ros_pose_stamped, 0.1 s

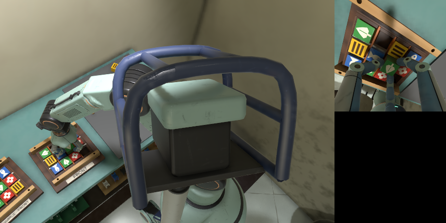R 403 288 60, 0 0 -100, 4 -100 0, 35, tips 0 -24 146, 23 12 146, -23 13 146. Base. Camera -106 386 1132, 32 -41 -85, -64 -76 12
pose: {position: {x: 0.4028, y: 0.2883, z: 0.0603}, orientation: {x: 1.000, y: 0.019, z: 0.002, w: 0.002}}
gripper: {position: 0.0351}
thumb: {thumb_x: 0.0000, thumb_y: -0.0242, thumb_z: 0.1461}
index: {index_x: 0.0226, index_y: 0.0123, index_z: 0.1463}
middle: {middle_x: -0.0232, middle_y: 0.0133, middle_z: 0.1461}
base: {forward: 0.0000, left: 0.0000, turn_left: 0.000}

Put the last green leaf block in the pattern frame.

pose: {position: {x: 0.4028, y: 0.2883, z: 0.0602}, orientation: {x: 1.000, y: 0.019, z: 0.002, w: 0.002}}
gripper: {position: 0.0397}
thumb: {thumb_x: 0.0000, thumb_y: -0.0273, thumb_z: 0.1461}
index: {index_x: 0.0251, index_y: 0.0139, index_z: 0.1463}
middle: {middle_x: -0.0257, middle_y: 0.0148, middle_z: 0.1461}
base: {forward: -0.0001, left: 0.0002, turn_left: 0.000}
